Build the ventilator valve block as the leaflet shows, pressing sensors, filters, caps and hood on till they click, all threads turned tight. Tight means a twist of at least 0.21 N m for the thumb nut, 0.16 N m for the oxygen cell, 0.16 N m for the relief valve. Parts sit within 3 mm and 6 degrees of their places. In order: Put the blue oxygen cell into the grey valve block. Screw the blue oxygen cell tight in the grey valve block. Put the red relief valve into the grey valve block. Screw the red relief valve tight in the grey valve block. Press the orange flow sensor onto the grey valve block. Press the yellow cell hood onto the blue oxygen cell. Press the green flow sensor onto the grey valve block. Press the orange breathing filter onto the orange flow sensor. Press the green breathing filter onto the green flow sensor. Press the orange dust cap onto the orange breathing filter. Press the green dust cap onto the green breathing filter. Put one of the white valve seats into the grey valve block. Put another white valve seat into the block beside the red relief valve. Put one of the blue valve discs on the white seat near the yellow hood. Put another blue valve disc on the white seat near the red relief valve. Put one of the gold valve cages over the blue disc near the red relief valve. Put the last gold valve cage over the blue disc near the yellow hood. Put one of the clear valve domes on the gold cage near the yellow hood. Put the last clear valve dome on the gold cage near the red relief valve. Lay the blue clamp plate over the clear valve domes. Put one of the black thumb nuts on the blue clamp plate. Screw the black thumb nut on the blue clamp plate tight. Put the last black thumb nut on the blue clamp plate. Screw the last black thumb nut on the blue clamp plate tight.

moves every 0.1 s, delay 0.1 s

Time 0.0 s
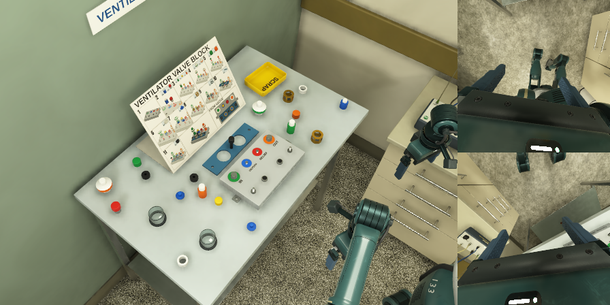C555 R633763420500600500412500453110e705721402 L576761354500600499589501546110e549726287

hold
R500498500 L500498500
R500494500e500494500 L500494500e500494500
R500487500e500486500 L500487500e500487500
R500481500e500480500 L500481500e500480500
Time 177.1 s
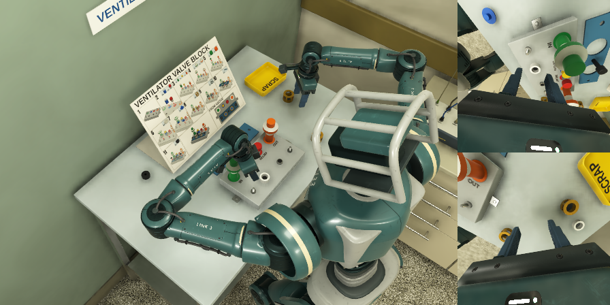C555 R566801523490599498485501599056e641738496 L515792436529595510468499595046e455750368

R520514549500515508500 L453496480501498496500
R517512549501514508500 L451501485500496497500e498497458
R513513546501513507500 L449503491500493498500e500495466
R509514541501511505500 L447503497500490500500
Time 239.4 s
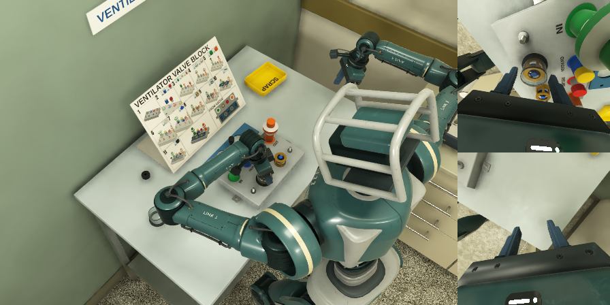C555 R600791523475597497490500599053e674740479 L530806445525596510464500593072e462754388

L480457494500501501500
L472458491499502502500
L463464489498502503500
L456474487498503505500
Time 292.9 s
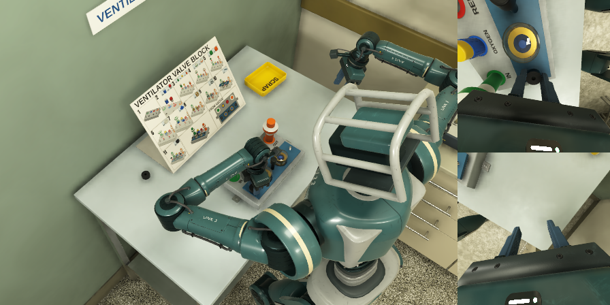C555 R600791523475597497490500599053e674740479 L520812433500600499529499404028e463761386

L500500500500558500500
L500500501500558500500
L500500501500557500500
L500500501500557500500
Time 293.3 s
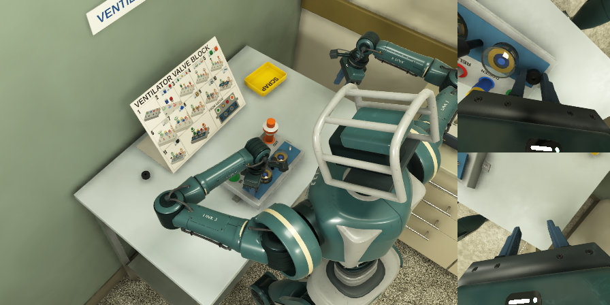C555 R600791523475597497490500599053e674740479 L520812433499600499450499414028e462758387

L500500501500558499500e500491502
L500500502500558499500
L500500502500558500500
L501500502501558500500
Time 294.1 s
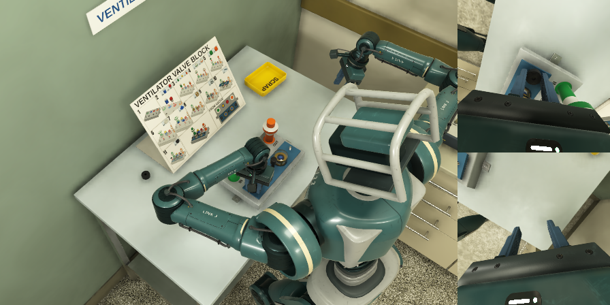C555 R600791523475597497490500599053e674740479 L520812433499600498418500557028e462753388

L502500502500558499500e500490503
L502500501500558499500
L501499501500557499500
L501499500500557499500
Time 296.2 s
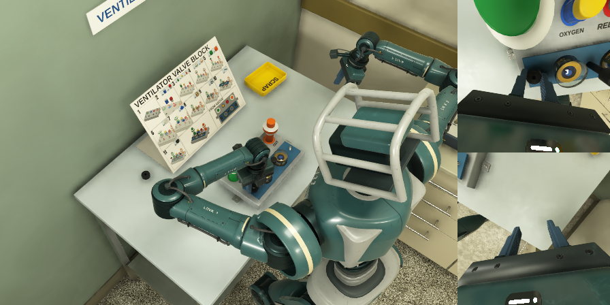C555 R600791523475597497490500599053e674740479 L520812433499600499593501537027e462747388

hold
hold
L500500500500502500510
hold
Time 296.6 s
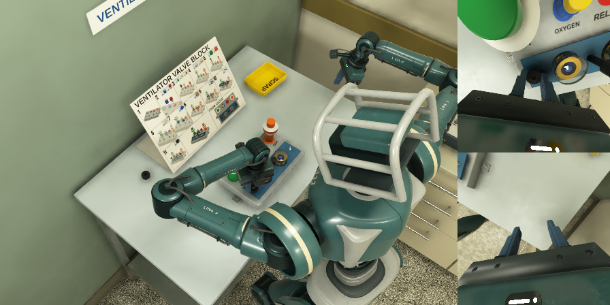C555 R600791523475597497490500599053e674740479 L520812433499600499594501534027e462747388

hold
L500500500
L500495499500501500515
L500485497500500500500
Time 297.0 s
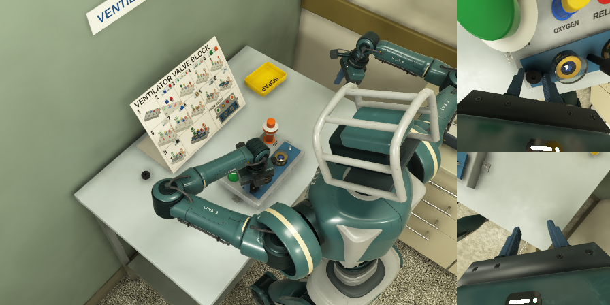C555 R600791523475597497490500599053e674740479 L520812433500600499594501533041e462747388

L490479495500497500500
L475480493500492500500
L459485493501487500500
L449489495502484501500
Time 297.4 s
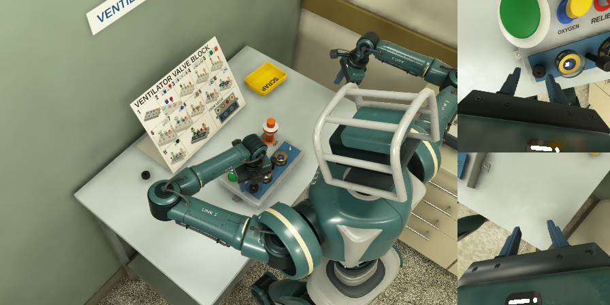C555 R600791523475597497490500599053e674740479 L514804430500600499592501539052e457743379

L444491497502482502500e489491458
L443491498502482502500
L443490499502481502500
L445490499502481503500
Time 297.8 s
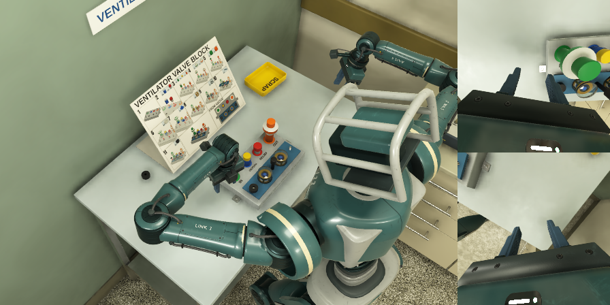C555 R600791523475597497490500599053e674740479 L488799429498600503577500564052e454740362

L447489499503481504500
L450488500503481504500
L452486501503480504500
L454485503502480504500
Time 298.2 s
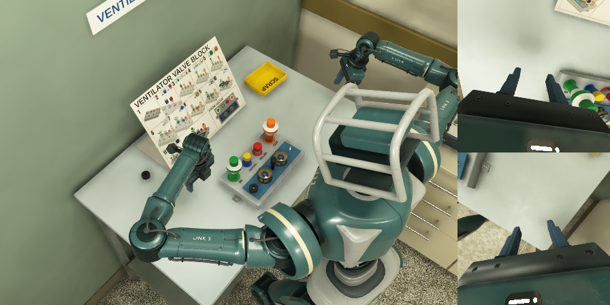C555 R600791523475597497490500599053e674740479 L469795429493600505559500581052e453739354

L454483506501480503500
L454482509501481502500
L455482514500481501500
L456481518499481500500e502490524
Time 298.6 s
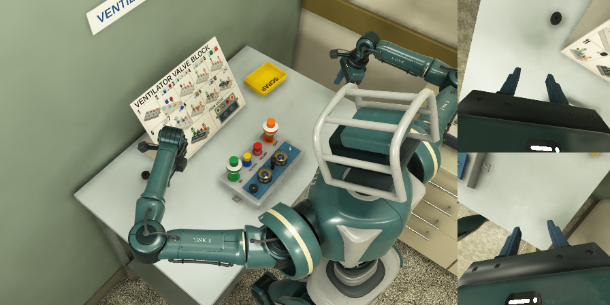C555 R600791523475597497490500599053e674740479 L450788432488599504534500594052e453737357

L457483524499481498500e504490533
L458489528500481496500e506494542
L463503530500483495500e509501546
L470522530500485494500
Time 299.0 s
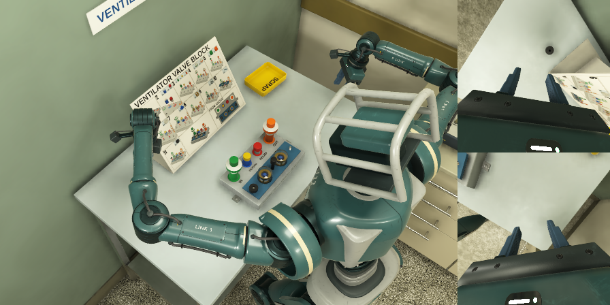C555 R600791523475597497490500599053e674740479 L432782442493600500506500600052e456735373

L480539526500488495500
L491550519500492497500
L499553511500496498500
L503549506
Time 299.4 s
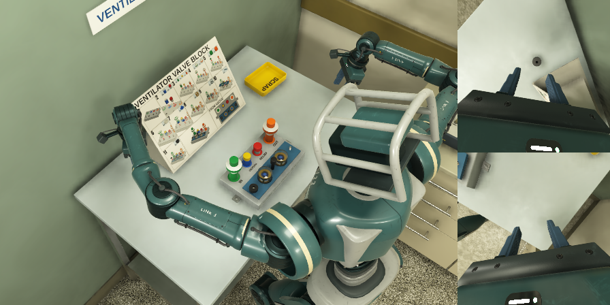C555 R600791523475597497490500599053e674740479 L425798452500600499491501600052e461743387

L504541504
L504532502
L503522500
L502511500
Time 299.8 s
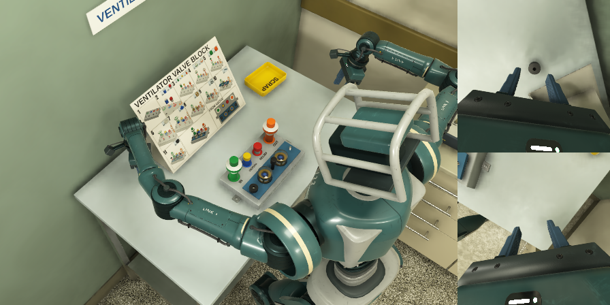C555 R600791523475597497490500599053e674740479 L427814453500600499491501600052e462750388

L501502500500499500500
hold
hold
L500500500
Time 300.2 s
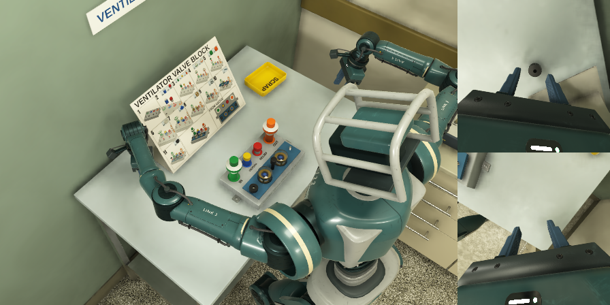C555 R600791523475597497490500599053e674740479 L427815453500600499490501599052e462750388

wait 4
L500506502501500500500
L500511502
L500515502
L500516501
L500514500
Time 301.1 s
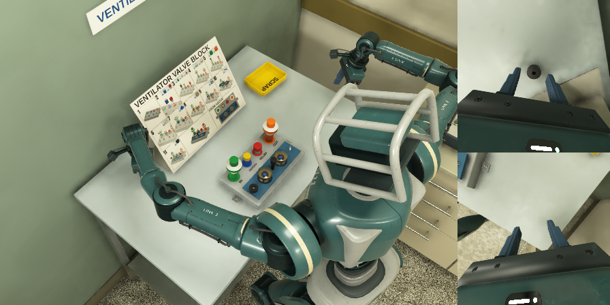C555 R600791523475597497490500599053e674740479 L427820454500600500490500599052e463753390

L500511499
hold
hold
hold
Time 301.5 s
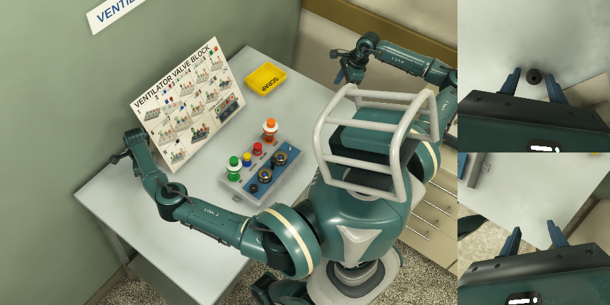C555 R600791523475597497490500599053e674740479 L427823454500600500490500599052e463754390

L500500501500501500466
hold
L500500500500500500500
hold
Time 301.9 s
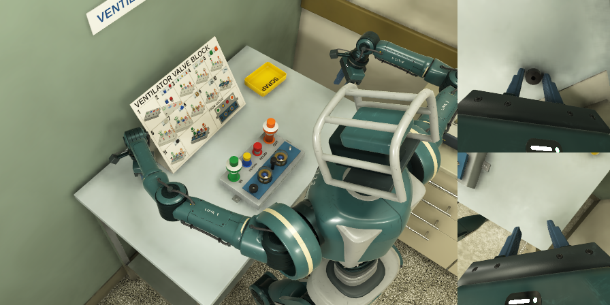C555 R600791523475597497490500599053e674740479 L427823454500600500490500600029e463755390

hold
hold
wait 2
L496493499
L493485497
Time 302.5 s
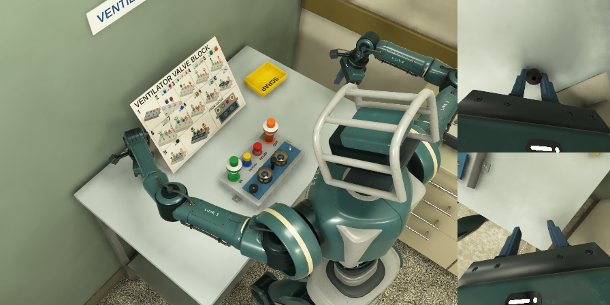C555 R600791523475597497490500599053e674740479 L426822454500600500490500600027e463754390

L494477490500497499500
L501474483500494499500
L517472480501491499500
L534473482501489498500
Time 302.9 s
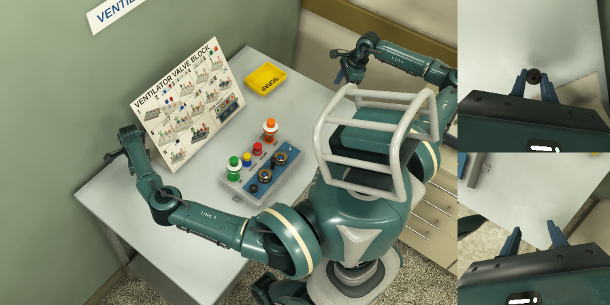C555 R599791523475597497490500599053e674740479 L430811447501600501481499598027e458749380

L546474489500487498500
L550476496500485498500
L552479504501483497500
L552481510501481497500e500490502
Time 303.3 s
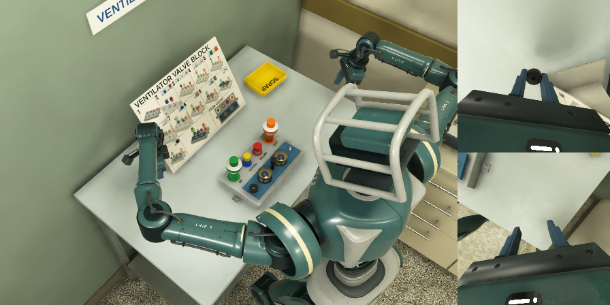C555 R600791523475597497490500599053e674740479 L447802445503600502462499593027e455744370

L552484516501481498500e502491512
L551486520501481498500e505492519
L551487522501481498500
L550488521500482499500
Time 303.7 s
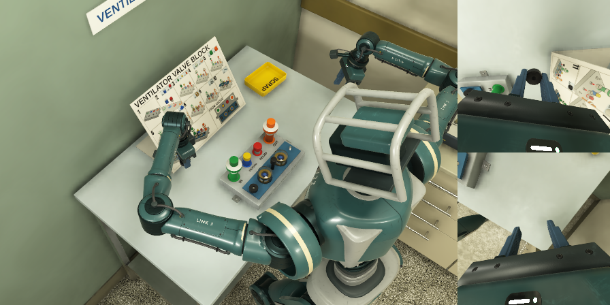C555 R600791523475597497490500599053e674740479 L471795454505600504436500577027e457741376

L550488521500483499500
L551489521500483499500
L551489521501484500500
L552489520500485500500
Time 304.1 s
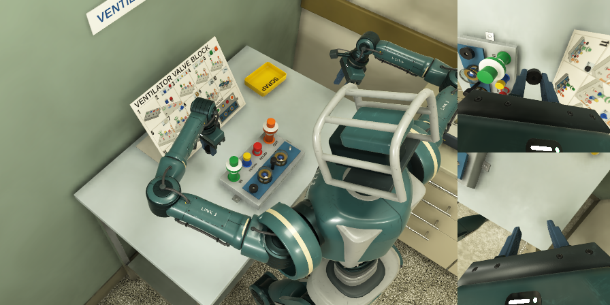C555 R600791523475597497490500599053e674740479 L492791462503600505420500560027e462738389

L551490518500486500500
L552491517500486500500
L553491516499487500500
L553492515499487500500e529489534
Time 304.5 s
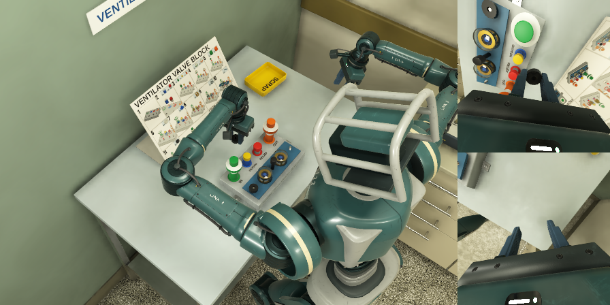C555 R600791523475597497490500599053e674740479 L511787468502600504411500546027e471736402

L553494514499488500500
L553497513499488500500
L553501511499489500500
L554506510499489501500
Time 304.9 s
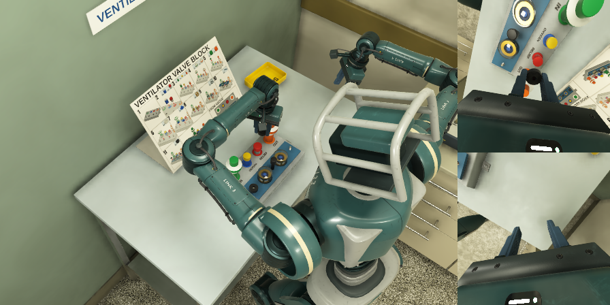C555 R600791523475597497490500599053e674739479 L533786473501600503405500530027e485733415

L550515508499490501500
L544523506499491500500
L533530503499494499500
L521533500499496499500
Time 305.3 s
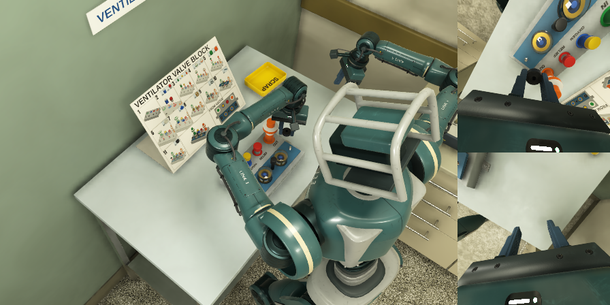C555 R600791523475597497490500599053e674739479 L553797476500600500401500517027e498737424

L510530498
L504523498
L501512498
L500504499
